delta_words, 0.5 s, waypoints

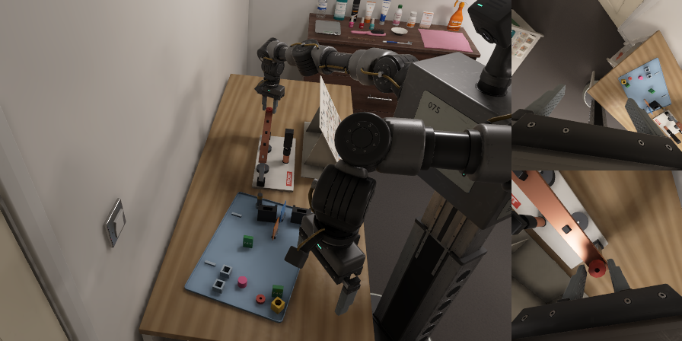R 108 998 1560, 0 100 0, -88 0 48, 39. L 144 614 419, 0 100 0, -46 0 89, 110. Base. Camera 1952, 3 66 75, 100 -5 0

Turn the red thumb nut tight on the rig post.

R right 1 ccw 36 B500500500
